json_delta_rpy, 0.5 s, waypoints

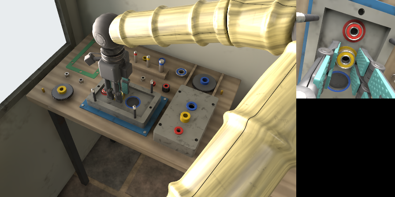R 652 -93 49, 0 -1 -100, 96 -27 0, 29. Camera 116 -295 707, 62 12 -77, 20 -98 0

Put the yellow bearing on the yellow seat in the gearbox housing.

{"arm": {"position": {"x": 0.0, "y": 0.0, "z": 10.0}, "rotation": {"roll": -0.1, "pitch": 0.0, "yaw": -0.6}, "grip": 0.39}}
